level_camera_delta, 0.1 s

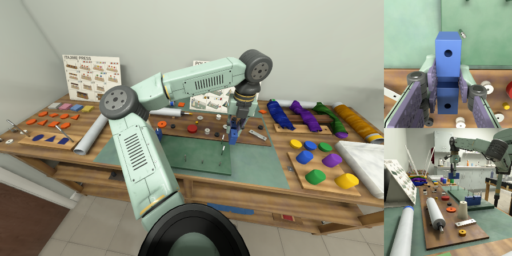R 168 372 362, 1 100 0, -99 1 14, 23. Base. Head 2 45. Camera 531, 0 71 71, 100 0 0

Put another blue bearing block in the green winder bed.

R490503501500500500477 B500500500
